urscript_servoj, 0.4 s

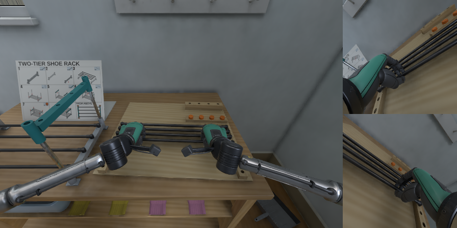R joints 59 50 -73 119 1 -70 79, 562 -135 42, 42 -2 -91, 91 -4 42, 7, tips 15 35 124, 24 57 126, 6 57 125, -10 40 63, -21 39 57. L joints 52 48 -63 116 1 -64 71, 574 124 42, 42 -2 -91, -91 4 -42, 7, tips 15 -35 124, 24 -57 125, 6 -57 125, -10 -40 64, -21 -39 57. Torso joints 208. Base. Head 0 27. Camera 166 0 471, 80 0 -60, 0 -100 0
servoj([1.0366, 0.8768, -1.2679, 2.0726, 0.0223, -1.2179, 1.3870]) # right
rq_move(237) # right
set_thumb([0.015, 0.035, 0.124]) # right
set_index([0.024, 0.057, 0.126]) # right
set_middle([0.006, 0.057, 0.125]) # right
set_ring([-0.010, 0.040, 0.063]) # right
set_little([-0.021, 0.039, 0.057]) # right
servoj([0.9057, 0.8336, -1.1058, 2.0323, 0.0240, -1.1112, 1.2315]) # left
rq_move(236) # left
set_thumb([0.015, -0.035, 0.124]) # left
set_index([0.024, -0.057, 0.125]) # left
set_middle([0.006, -0.057, 0.125]) # left
set_ring([-0.010, -0.040, 0.064]) # left
set_little([-0.021, -0.039, 0.057]) # left
set_torso([0.208])
set_base([0.000, 0.000, 0.0000])
set_head([0.0014, 0.4710])

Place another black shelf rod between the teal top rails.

servoj([1.0719, 0.8868, -1.2445, 2.1061, 0.0790, -1.2502, 1.3546]) # right
rq_move(255) # right
set_thumb([0.017, 0.053, 0.118]) # right
set_index([0.022, 0.047, 0.123]) # right
set_middle([0.005, 0.050, 0.122]) # right
set_ring([-0.010, 0.040, 0.059]) # right
set_little([-0.021, 0.040, 0.054]) # right
servoj([0.9363, 0.8423, -1.0805, 2.0666, 0.0787, -1.1487, 1.1983]) # left
rq_move(255) # left
set_thumb([0.017, -0.050, 0.118]) # left
set_index([0.022, -0.048, 0.122]) # left
set_middle([0.005, -0.048, 0.121]) # left
set_ring([-0.010, -0.040, 0.059]) # left
set_little([-0.021, -0.039, 0.054]) # left
set_base([0.000, 0.000, 0.0002])
